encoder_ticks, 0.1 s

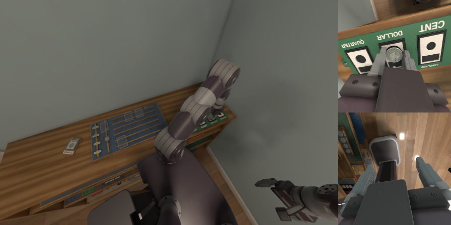R joints -3 -11 26 126 0 39 3, 304 -175 192, 0 0 -100, 0 -100 0, 94. L joints 13 57 -11 106 6 32 -139, 473 273 35, -4 -7 -100, -86 51 0, 38. Torso joints 742. Base. Head 59 56. Camera -21 61 746, 29 47 -83, 85 -52 0
2011,1926,2346,3478,2048,2490,2085,94,2199,2691,1922,3251,2121,2409,461,38,742,0,0,2048,2716,2689

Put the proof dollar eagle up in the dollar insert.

2011,1927,2346,3478,2048,2490,2085,94,2195,2697,1925,3248,2109,2403,475,36,742,0,0,2048,2715,2689
